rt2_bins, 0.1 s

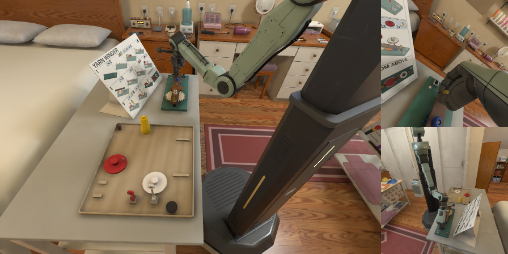R 676 115 76, 1 1 -100, 87 -49 0, 9, tips 24 44 147, 30 65 147, 9 79 151, -13 52 67. Base. Camera -282 526 630, 62 -35 -70, -45 -89 5

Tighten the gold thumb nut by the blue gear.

0 128 128 128 128 127 105 255 128 127 129 128 128 128 128 128 128 128 128 128 128 128 128
